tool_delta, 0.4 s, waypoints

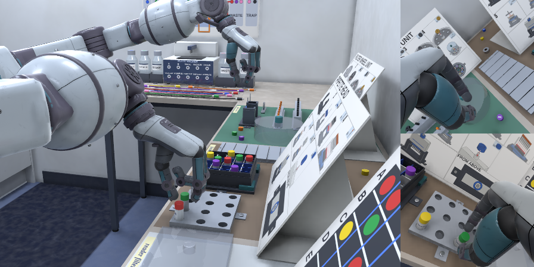R -32 354 724, 6 100 -2, 95 -6 -30, 12, tips 21 35 153, 23 81 155, 9 54 93. L 135 206 1244, -1 100 0, -87 -1 49, 1, tips 21 -42 153, 24 -73 155, 9 -55 93. Camera 407, 0 30 95, 100 0 0

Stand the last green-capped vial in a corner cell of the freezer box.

R500500500500500500489t500508500i500491500m500500500 L500500500500500500499t500500500i500500500m500500500
